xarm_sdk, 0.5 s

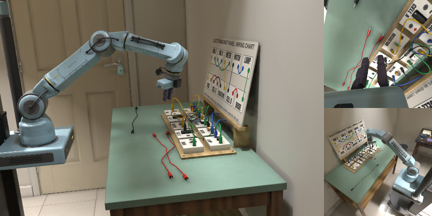R 655 -63 983, -18 19 -96, 71 70 0, 21. Base. Camera 468 -1476 1304, 11 96 -25, 99 -12 -6
arm.set_servo_cartesian([654.9, -63.1, 983.4, 180.0, -15.2, 134.6])
arm.set_gripper_position(245)
base.move(0.0, 0.0, 0.0)

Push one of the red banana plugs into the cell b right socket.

arm.set_servo_cartesian([656.4, -57.4, 956.5, 180.0, -25.6, 115.5])
